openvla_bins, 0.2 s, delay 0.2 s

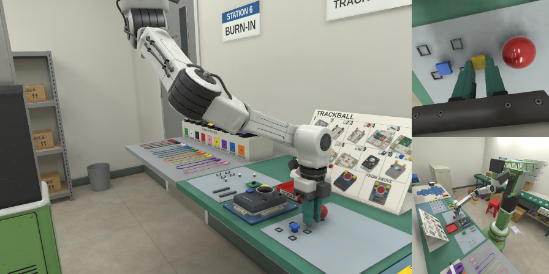R 293 226 822, 5 98 22, 86 -15 48, 20. Base. Camera 440, -5 -97 -22

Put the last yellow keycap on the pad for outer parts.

128 125 127 128 128 128 94 128 128 128
